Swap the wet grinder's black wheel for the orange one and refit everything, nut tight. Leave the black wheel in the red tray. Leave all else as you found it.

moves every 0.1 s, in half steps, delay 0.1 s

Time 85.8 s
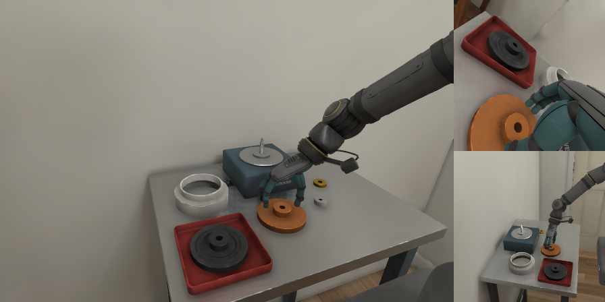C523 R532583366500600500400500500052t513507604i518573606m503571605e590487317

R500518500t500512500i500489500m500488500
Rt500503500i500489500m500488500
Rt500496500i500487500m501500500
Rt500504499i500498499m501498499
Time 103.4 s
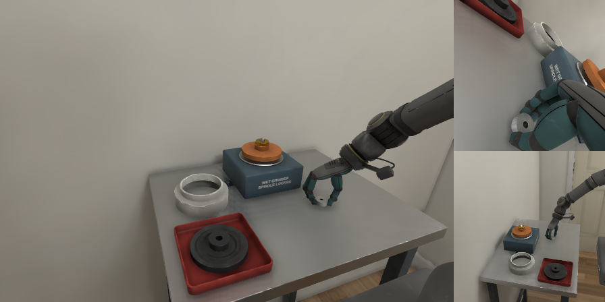C523 R559589379500600499403500526023t513519604i518554605m503554604e600494316

R476426524502492500500
R466400530500490500500
R456388540500486500500
R444388550500484500500
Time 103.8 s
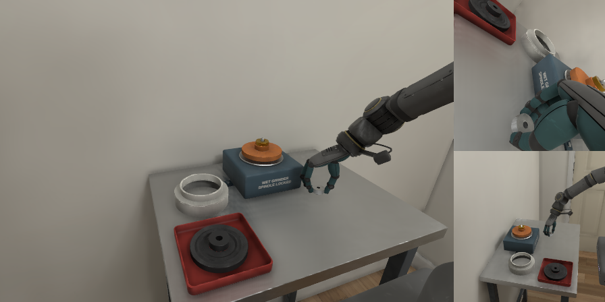C523 R557582381500600500403500523023t513519604i517554605m503554605e596490315

R434398559500480500500
R423410567500478500500
R421422571500476500500
R423434567500478500500
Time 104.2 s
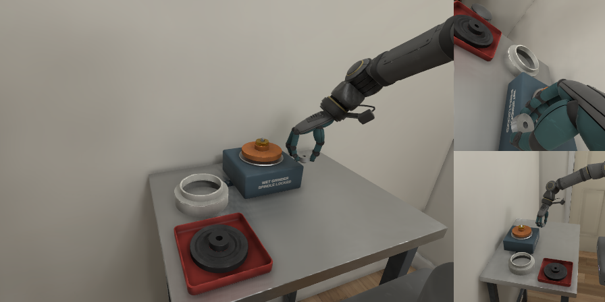C523 R546563391500600500401500512023t513519604i517554605m503554605e589488320

R425448567500478500500
R423466567500478500500
R427484565500478500500
R438500557502482500500
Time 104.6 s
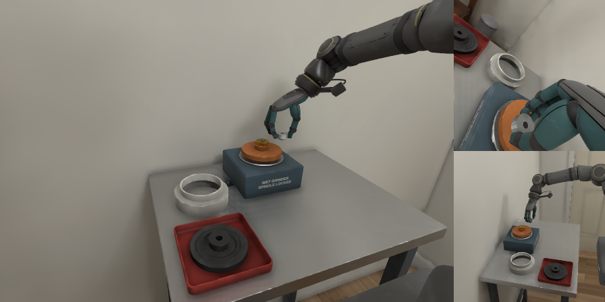C523 R534554402500600499400500499023t513519604i517554605m503554605e580495331

R456506542502486500500
R476506524
hold
hold
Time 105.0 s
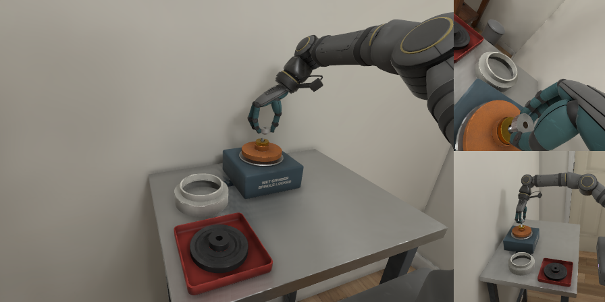C523 R526554410500600499400500490023t513519604i517554605m503554605e570505340

hold
hold
R498502498
R496506496
R496512496
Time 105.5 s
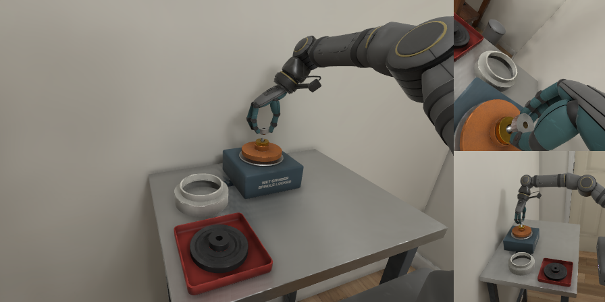C523 R525555410500600500401500490023t513519604i517554605m503554605e570506340

R498516496
R498516498t500516496
R500514500
R500510500
